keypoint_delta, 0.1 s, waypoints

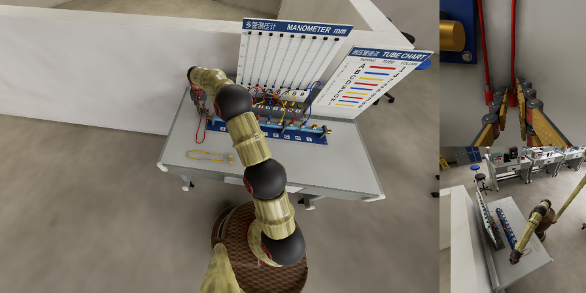R -119 737 699, 0 99 10, -100 0 3, 12. Base. Camera 758, 0 87 49, 100 0 0

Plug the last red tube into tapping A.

R500497500489500500514500499 B501500500
